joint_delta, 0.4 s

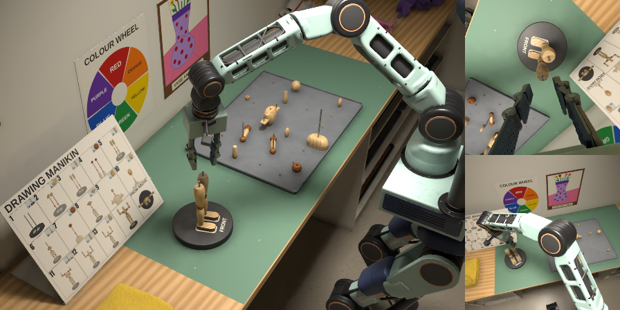R joints -15 43 37 76 -36 70 96, 531 320 237, 13 -10 -99, 63 77 0, 41. Torso joints 331. Base. Camera -173 1364 1339, 38 -65 -65, -86 -51 0

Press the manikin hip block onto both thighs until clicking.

R643394551661531439412500 B500500500
